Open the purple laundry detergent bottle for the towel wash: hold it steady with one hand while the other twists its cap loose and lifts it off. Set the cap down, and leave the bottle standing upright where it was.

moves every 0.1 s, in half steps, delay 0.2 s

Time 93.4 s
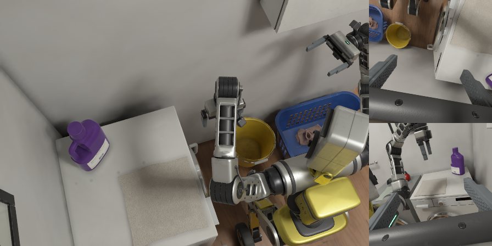C567 R611773424413507451451503587110e685834431 L525780373500600500405500470110e525760309

hold
E494511
E480536
E462567
E449590
E447592
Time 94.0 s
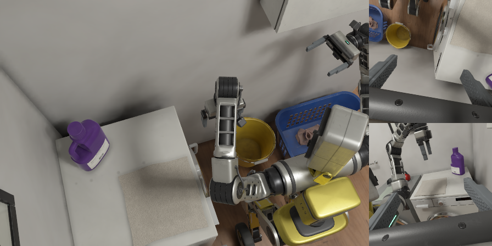C567 R611773424413507451451503587110e685834431 L525780373500600500405500470110e525760309

E459572
hold
hold
hold
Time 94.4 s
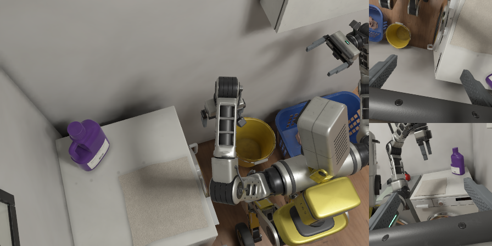C567 R611773424413507451451503587110e685834431 L525780373500600500405500470110e525760309

hold
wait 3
L494504508505496496500
R499500498499500498500 L484508515509492492495e474516500
R496500498499502496500 L475514526514488486500e456528503
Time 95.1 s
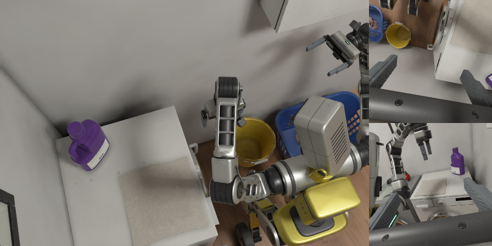C567 R611773424413507451451503587110e685834431 L525780373500600500405500470110e524760309

R496500498499502496500 L470518532519484482496e447536502
R497500497499502496500 L467520535521482478500
R497502497496504495500 L465520536522480477496
R495500497497504493500 L465518536519478476500
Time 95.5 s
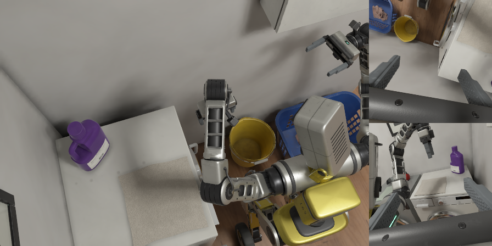C567 R610773424413509452452505588110e685833431 L520784378511599512409515461101e514767309

R495500497497504493500 L467516532519478476496
R495500497497504493500 L467516529519478476500
R495502497495506491500 L466514528518478475496
R495500497495506491500 L465514526515478475500
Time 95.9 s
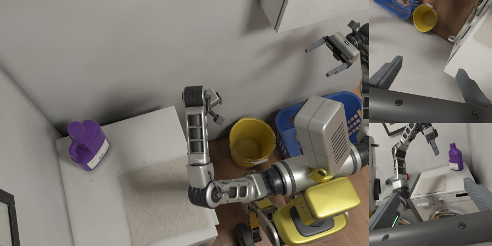C567 R610773423412512454455510589110e686831431 L512788386525592529421537451093e507774308

R495500497495506491500 L463512525515478475497
R493502495495506491500 L462510520515478475500
R493502495495506491500 L463510517515478475496
R495502497495506491500 L461510516514478476500
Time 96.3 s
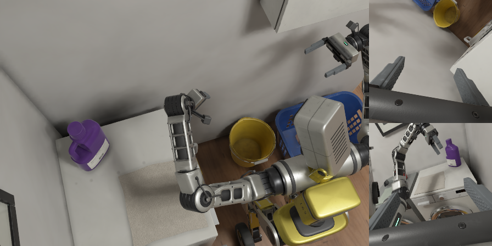C567 R608773422411516458460516590110e688828431 L505790391535582545438556445086e502782306

R495500497495506491500 L459510513513478474496
R495500497495506491500 L458510511513476474500
R495502497494506492500 L457512507513476474496
R495502497494506492500 L455510505513476474500
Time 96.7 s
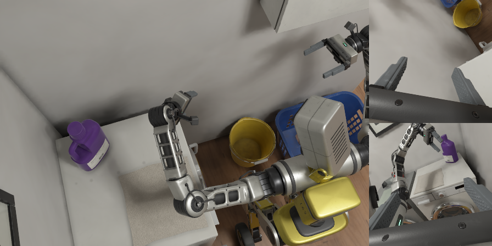C567 R607774421410521461465522591110e689825431 L496792394541570559460572443078e497791304

R493502498495506491500 L453510502511478473496e486548489
R493502498495506491500 L453512499511478473500
R496502498494508492500 L453512497513476474496
R496502498494508492500 L453512497511476476500e491558486
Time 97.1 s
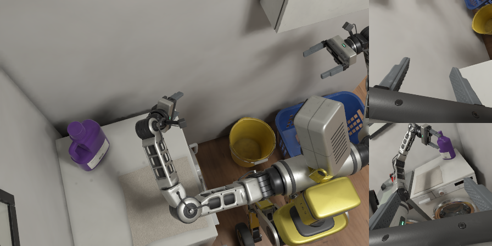C567 R606774421410525464471528592110e689823431 L486795395543555572485582445070e493803301

R495502497494506492500 L453514497510476474496e502534477
R495502497495506491500 L454514494510476474500
R493500498495506491500 L451514491511476476496
R494502499494506492500 L450516486511476476500
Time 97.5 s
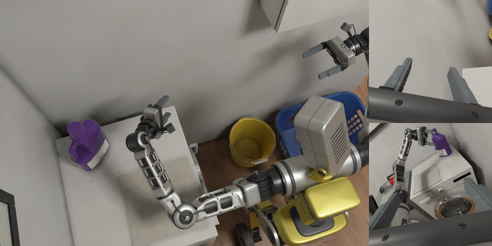C567 R605775420410529467477534591110e690821430 L476798395538541583511587452062e493811297

R494502499494508492500 L450518486511474476496
R496502498494508492500 L452518485511474476500
R495502497494506492500 L451516484511474476496
R494502499494506492500 L449516482511474476500
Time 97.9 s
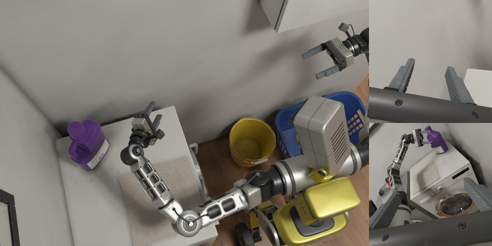C567 R603775420410533471485539591110e690818430 L466801392528527592535586464054e497810290

R494502499495508494500 L450516479511472476496
R493502498495508494500 L451516478509472477500
R493502498494506492500 L453516477511474478496
R494502499494506492500 L451516475511474478500
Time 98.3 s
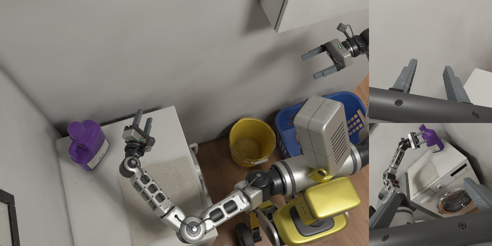C567 R602775420411536474491543590110e690816430 L455804388513515598556580480046e500810285

R494504499494508492500 L450516474512472477500
R494502499494508492500 L452516472512472477500
R494502499494506492500 L452516472511472478500
R493504498492506494500 L450516471509472477500
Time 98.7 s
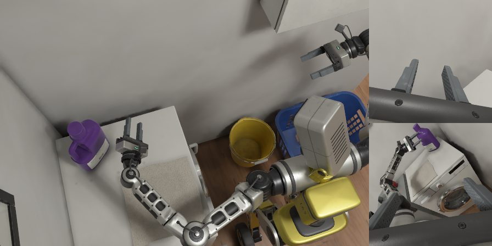C567 R601776419412540477499548588110e690813430 L445808382495506600571570499042e503812280

R493504498492508494500 L451516468511472476500
R493502498495508494500 L449518466512474477500
R493502498495506494500 L449520466512474477500
R493502501494506492500 L449522466512474477500
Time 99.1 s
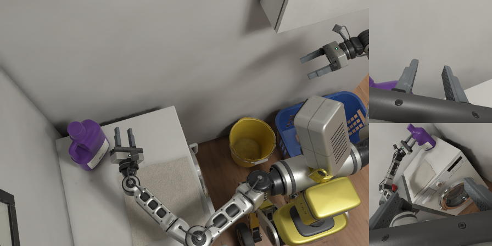C567 R599776419413544479506552585110e689811430 L434811376475501597580556520042e505814278

R494502499494508492500 L451522465512472477500
R493504498494508492500 L450524464512472477500
R493504498495506494500 L450526464512474477500
R494502499493506495500 L448528462512474477500
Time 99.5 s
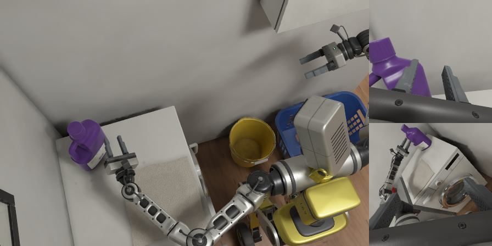C567 R598777419414548482513555582110e689808429 L423816368456498590582540541042e506817276

R496502501493506495500 L447530460514474479500
R497502500496504495500 L449532459514474479500
R496502498496504495500 L450534458515474477500
R496502498 L451534455515474480500
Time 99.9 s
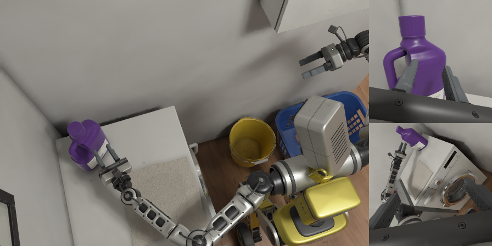C567 R597778419415550483519558579110e688807429 L412822360440498580578521559042e505821276

R497502500497502497500 L456534456515476483500
R497502500497502497500 L465526464511480486500
L477518475508486491500
L489508486
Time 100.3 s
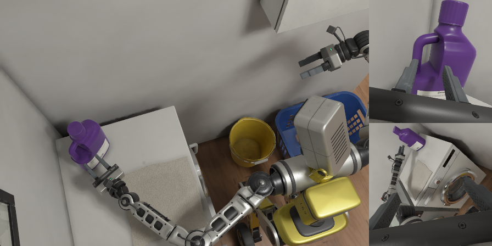C567 R596778419416552484522560577110e687806429 L402830350425500566566502575042e505826277

hold
L500500500
hold
L497500503
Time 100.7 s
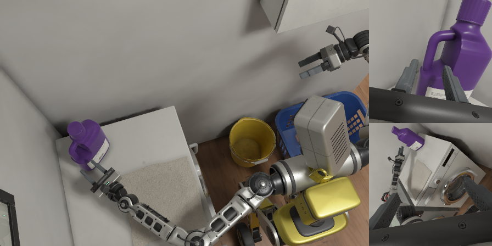C567 R596778418416552484523560577110e687806429 L400831348423500564564500577042e505828277

L486498511
L473500524
L456502541
L444502548
L445500547
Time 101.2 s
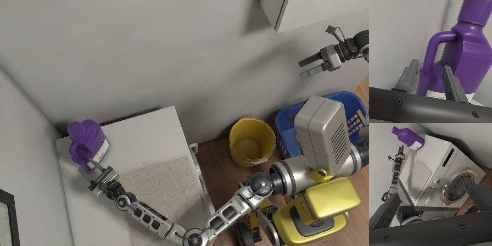C567 R596778418416552484523560577110e687806429 L396831352423500564564500577042e500827283

L455500539
L464500529
L474500521
L486500511
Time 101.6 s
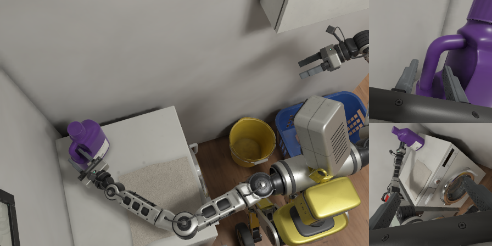C567 R596778418416552484523560577110e687806429 L385831361424500565565500576042e492826296

hold
L500500500
L500500500500500500460
L500500500500500500460
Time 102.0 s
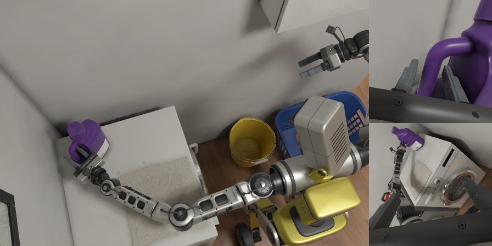C567 R596778419416552484523560577110e687806429 L383831363424500564564500576042e491825299

L500500500500500500467
hold
L501498502
L501486502
L501472502
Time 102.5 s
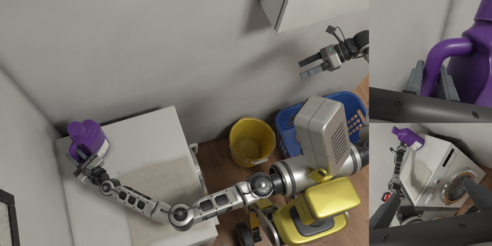C567 R596778418416552484523560577110e687806429 L383831363423500564564500577024e491825299

L500460500
L502454496
L504460499
L504466502
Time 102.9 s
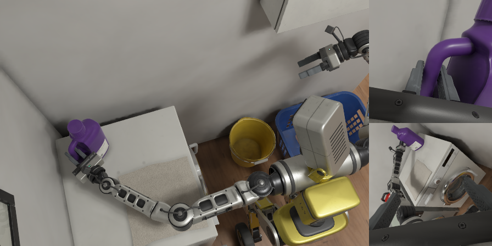C567 R595778419417553484523560577110e687806429 L382828363423502564564505576024e491823299

hold
hold
R502502499497504497500 L522482505509506498500
R497504497494510492500 L541480513509516495500
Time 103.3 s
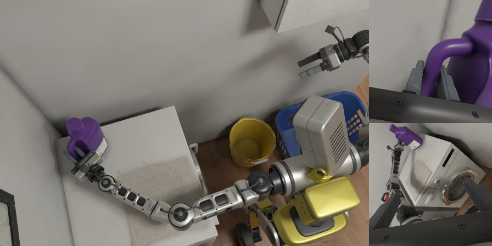C567 R595778419417553484523560577110e687806429 L382825364424501564564504576024e491823299

R492506494490514488500 L569476524509526495500
R489508493485518484500 L586474530510532497500
R487510493482522481500 L600474534510536497500
R487510493484524480500 L604476536509538498500
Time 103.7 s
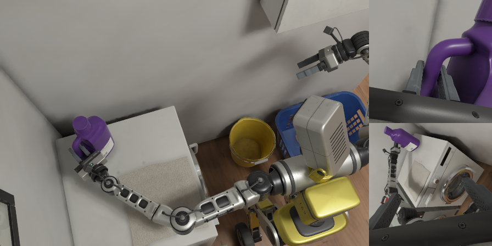C567 R593780418420559487535563569110e685802429 L395824368436502577577502564024e494821292

R487510493485526481500 L607480537507538497500e523490465
R487512493483526483500 L608484538507538497500e519492472
R487512493483526483500 L611484538507538497500e517496476
R485512491485526481500 L611486538507538497500
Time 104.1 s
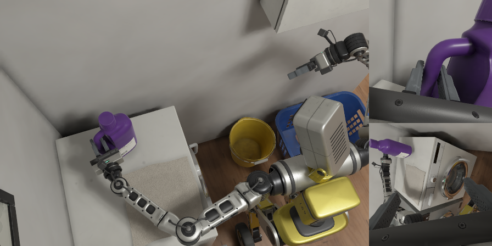C567 R590782417427568493554564555110e681795427 L414822375456502590590502544024e499819284

R487514490485526481500 L611486536506538495500
R488514489486526483500 L611486536506538495500
R488514489486528483500 L611486536505536493500
R486514489486528483500 L613488537505536493500
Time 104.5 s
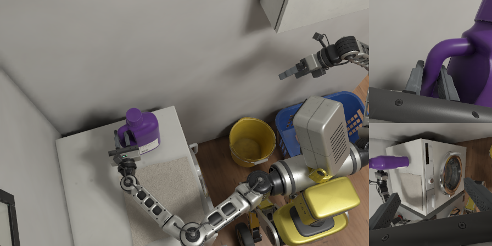C567 R586785415436577498571561535110e676788425 L437822383483501599599502517024e501819281

R487514487486528483500 L611488536503536495500
R487514487487528484500 L610488534503536495500
R489514486487528484500 L611488531502536493500
R487516487487530484500 L611488531502534493500
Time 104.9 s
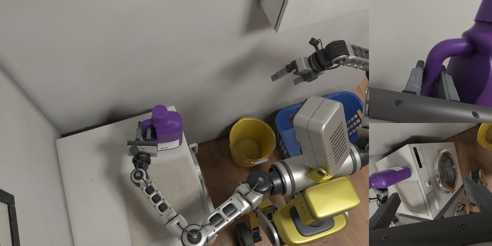C567 R583788413446584502584553513110e670783422 L461822391510501600599502490024e502818281

R489516486489530486500 L611490531501534492500
R489516486489530486500 L612490530501534492500
R489516486489530486500 L611492528499534493500
R489516486490530485500 L610492527499534493500
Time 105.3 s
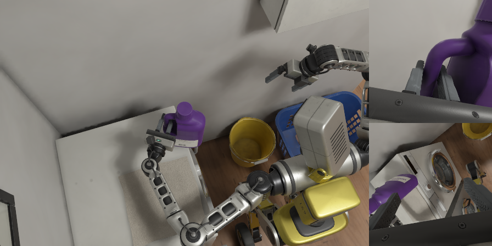C567 R580791410457590505589543489110e663778419 L484822398534500594594502466024e500819283

R489516486490530485500 L608492525498534494500
R490516485490530485500 L608494525498532494500
R490516485491530486500 L607502524497532493500
R490516485491532486500 L606512522497532493500
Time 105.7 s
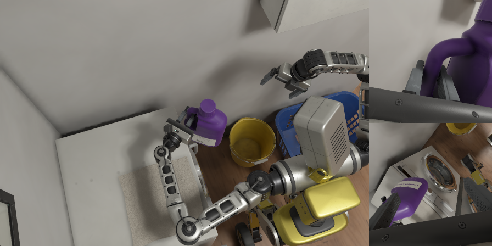C567 R577795407471595506588529463110e657775416 L510822404559501581581503441024e495819290

R490518485491532486500 L600526519497530493500
R489516483491532486500 L596538517497528493500
R489516483493532488500 L594548517495528494500
R490518482491532486500e474486477 L591552516493528495500
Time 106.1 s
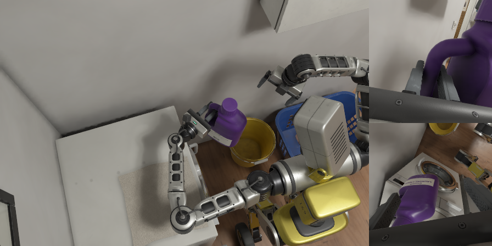C567 R574799404480598506581519444110e650773412 L529826408573500568568502427024e490822300

R490518482491532486500e476480471 L589552515493526495500
R490518482493530488500e478478466 L591548514493526495500
R490516482496530488500e478480466 L594542511493528495500
R490514485496528488500e478484466 L591534511493526495500
